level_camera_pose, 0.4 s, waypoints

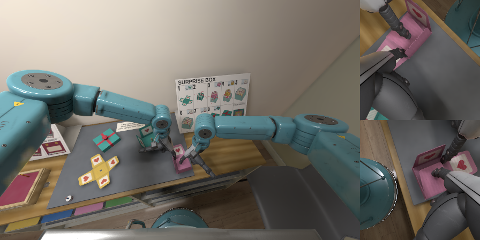R 78 523 157, 36 73 -59, -59 66 46, 96, tips 17 -31 114, 28 144 96, 5 41 64. L -112 527 229, -65 73 -20, -73 -68 -9, 96, tips 17 31 114, 26 -143 97, 6 -40 64. Base. Head 0 50. Camera 593, 0 77 64, 100 0 0
R520631289536573441441566546096t500500500i500500500m500500500 L472632307435573480427432491096t500500500i500500500m500500500 B500500500 E500500

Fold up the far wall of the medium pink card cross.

R523625290536572440442567545096t500499500i497500500 L472632307433571480429430491096i499501501m500500501
